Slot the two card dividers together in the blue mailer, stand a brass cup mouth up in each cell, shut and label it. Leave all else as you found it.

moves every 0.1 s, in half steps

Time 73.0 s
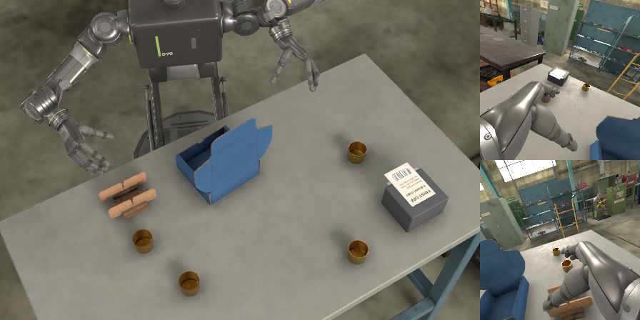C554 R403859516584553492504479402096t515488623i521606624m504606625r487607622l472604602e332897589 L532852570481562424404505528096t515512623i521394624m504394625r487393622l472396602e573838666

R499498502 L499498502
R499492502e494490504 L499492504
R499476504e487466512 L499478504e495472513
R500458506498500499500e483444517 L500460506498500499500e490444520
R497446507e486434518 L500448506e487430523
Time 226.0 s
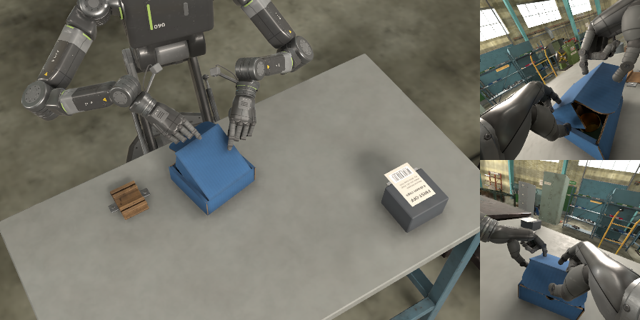C554 R459870540554584507561467428028t515517625i515576626m507543574r490540566l478540559e347868570 L486882541474586456496545589029t515483624i515422625m506457574r490459566l479461559e538891639

Li500504500
R499498502 Li500504499
Li500504499
hold
R501498503
R503498503 Li500502500
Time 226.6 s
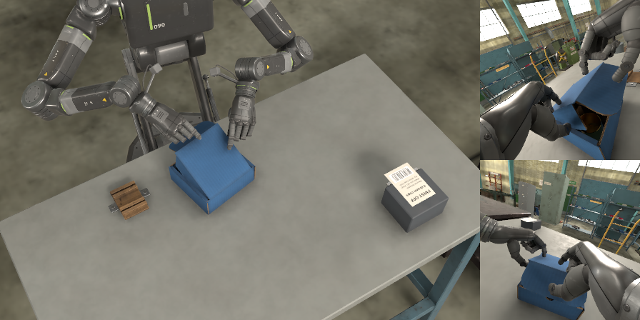C554 R459870540554584507561467428028t515517625i515576626m507543574r490540566l478540559e347868570 L486882541474586456496545589027t515482624i515424625m506457574r490459566l479461559e538891639

hold
R501498503
hold
Li500502501
R503500499510498508500
R504502495522494515500 Li499501501
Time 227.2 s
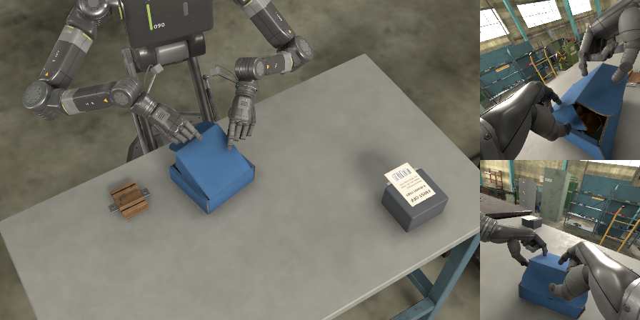C554 R459870540551585512563473427028t515517625i515576626m507543574r490540566l478540559e348868569 L486882541474586456496545589027t515482624i515424626m506457574r490459566l479461559e539891639

R505504493527494519500 Li499501500
R505508493527496519500
R503506497518498514500 L511486498499494504500
L525470490499488508500
R499498502 L538468478499480513500
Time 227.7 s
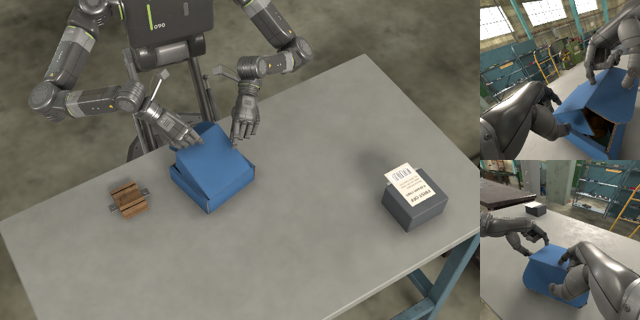C554 R460872539541587528567492426028t515517625i516577626m507543574r490540566l478540559e354864564 L489879539474585454489545589027t515482624i515424626m506457574r490459566l479461559e539891639

Ri499500499 L545482466500474517500i501500500
L549496457497472520500
L548502452497472520500i500499500
Ri500499500 L538506446497470518500
L523508440498472516500
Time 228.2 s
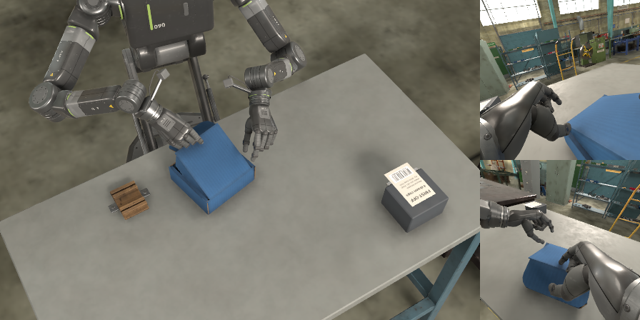C554 R460872539541587527567492426028t515517625i515577625m507543574r490540566l478540559e354864564 L501879526472579446460541582028t515482624i515424626m506457574r490459566l479461559e533893635

L504514433498474516500
Ri500499500 L489516427499476515500e441500452
L478520429498480512500e445496453
L471522435498482510500e461486457
L469524452499486508500e477482465
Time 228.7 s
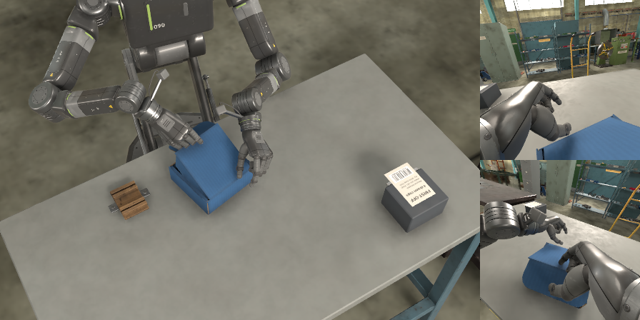C554 R460872539541587527567492426028t515517625i515576625m507543574r490540566l478540559e354864564 L497884508473576440440536572028t515482624i515423626m506457574r490459566l479461559e520893623

L471520463498490506500e485482473
R501504503491500495500 L477518482499494504500e490492487
R501510503482500486500 L485514501
R501516503475500482500 L492506510
R503518503475500482500
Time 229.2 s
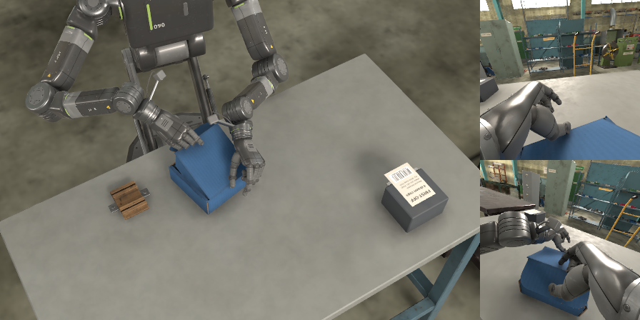C554 R460874538549586516565475429028t515516625i515576625m507543574r490540566l478540559e351867567 L493888505474574439437535569025t516480624i515424626m506457574r490459566l479461559e518891620

R504518500478502485500i500500501 Lt499503500
R508518495482502486500t499501500 Lt499504500
R509516493484500485500 Lt499505501
R511514494480500484500t499503500 Lt499506501
R513508490477500481500t499504499 Lt499507501
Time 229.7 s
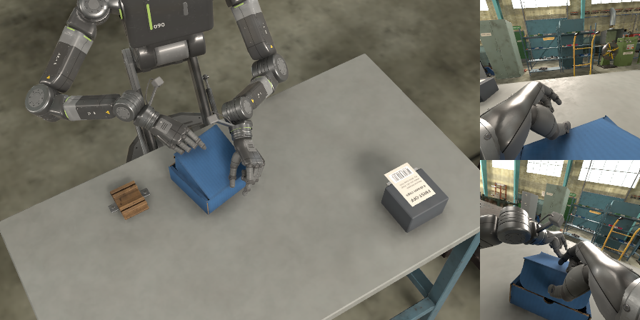C554 R462878536561580501560455434031t515514625i515576626m507543574r491540565l478540559e347875573 L493888505474575439437535569024t516479624i515424626m506457574r490459566l479461559e518891620

R513504488476500478500i500500499r499501501
R510502491483500483500t500506499r499501502 Lt499509500
R508502497t500508499 Lt499511500
Rr500501503 Lt499513500
Rt500509499r500501504 Lt499514501
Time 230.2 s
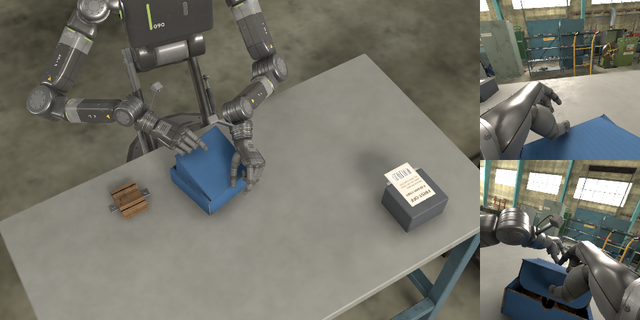C554 R463878534568573493555443439031t514514624i515576625m507543574r490540564l478540559e346880576 L493888505474575439437535569022t515477624i515424626m506457574r490459566l479461559e518891620

Rt501510499 Lt499515501
Rr500500504 Lt499516501
R506508500507498505500t501510499r500500505 Lt499517501
R507516498513494509500t501510499
R507522498513494511500t501510499 Lt499518500
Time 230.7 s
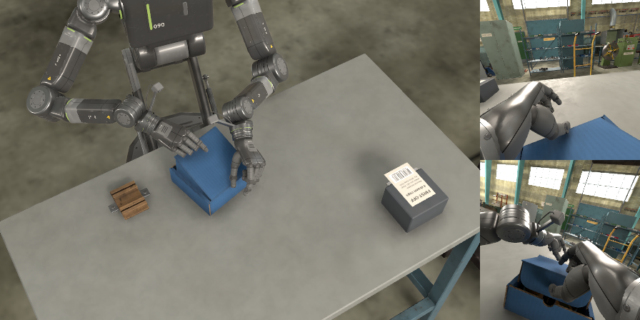C554 R463880534565576496558447438029t515516624i515576625m507543574r490540566l478540559e347878575 L493888504474574438437535569024t515479624i515424626m506457574r490459566l479461559e518891620

R504526500510498508500t501508500i500502500 Lt500518500
R501520503509500505500i500503500 L499500502t499518500
R499510504509500505500i500501500 L501498498
R498500506508500507500t500501500i500504500 L504492495
R498498506510500508500t500503500i500500501r499500500 L506486496t498512499
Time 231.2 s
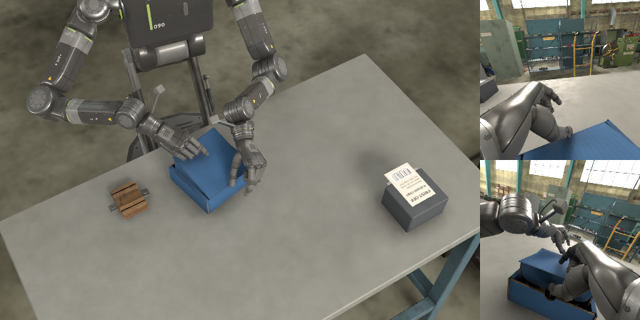C554 R463884535559581503562457435030t516517625i515580625m507543574r490541569l478540559e347876574 L494887503474575439437535569035t515490625i515424626m506457574r490459566l479461559e518890619

R498498506508500507500t499497500i500505500r499500499 L508480495t498508499
R498498506507500505500t499501500i500499500 L509476493t498503500
R497502507507500505500t499496500i500505500e498488495 L508482497t500493501
R495506509507500505500t500500499i500499500r500500498 Lt501488500
R492510510507500505500t500493500i500505500 Lt501489500
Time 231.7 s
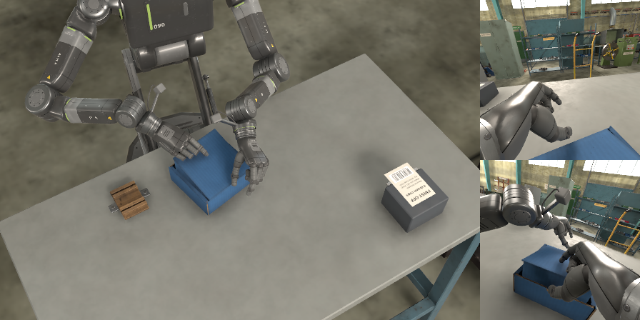C554 R462885536555583509564465432034t515513624i515582626m507543574r489541567l478540559e347874572 L495883502474575439437535569032t514487625i515424626m506457574r490459566l479461559e518888617

R492516510505500504500t500490500i500507500r501499498
R495518509503500503500i500507500r501499498
R497516507i500505500
R500510504i500503500
R501504503r500500501
